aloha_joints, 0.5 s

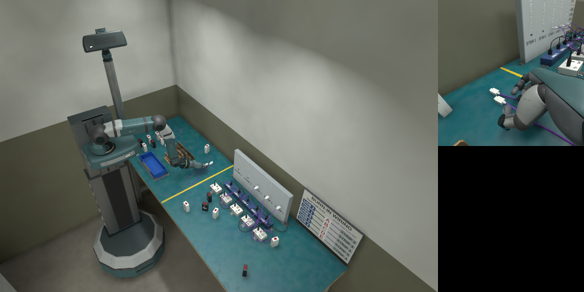R joints -76 84 90 -53 63, 178 609 31, -38 66 -64, 86 50 0, 16, tips 17 26 107, 17 69 108, 6 43 75. Torso joints 819. Base. Camera 1605 -241 1617, -62 44 -65, 57 82 1
[-1.320, 1.462, 1.563, -0.917, 1.099, 0.16, 0.017, 0.026, 0.107, 0.017, 0.069, 0.108, 0.006, 0.043, 0.075, 0.819, 0.000, 0.000, 0.000]

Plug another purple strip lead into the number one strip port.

[-1.304, 1.438, 1.563, -0.758, 0.925, 0.16, 0.017, 0.026, 0.107, 0.017, 0.070, 0.108, 0.006, 0.044, 0.075, 0.819, 0.000, 0.000, 0.000]
